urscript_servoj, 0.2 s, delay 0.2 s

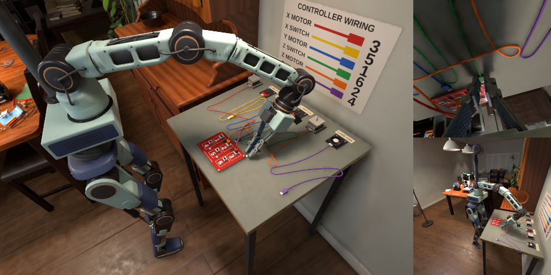R joints 19 80 -7 42 -7 90 -23, 499 -253 847, -57 -2 -82, 4 -100 0, 11. Torso joints 430. Base. Camera 227 -716 1507, 16 66 -73, 92 -36 -12
servoj([0.3324, 1.4026, -0.1170, 0.7277, -0.1223, 1.5755, -0.3931])
rq_move(235)
set_torso([0.430])
set_base([0.000, 0.000, 0.0000])

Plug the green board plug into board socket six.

servoj([0.3393, 1.2809, -0.1041, 0.8780, -0.1098, 1.4817, -0.4026])
rq_move(255)
set_base([0.000, 0.000, 0.0001])
